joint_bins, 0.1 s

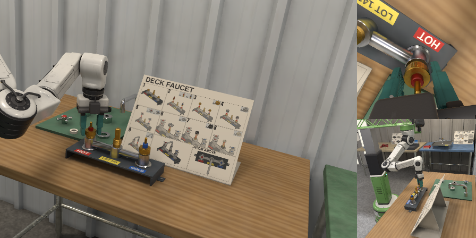R joints 135 59 -101 135 60 -105 151, 454 -351 100, 0 0 -100, -46 89 0, 43. Torso joints 508. Base. Camera -639 -658 606, 94 2 -35, 7 -99 14

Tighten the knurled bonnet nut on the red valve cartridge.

127 133 126 128 130 133 100 116 128 128 128 128
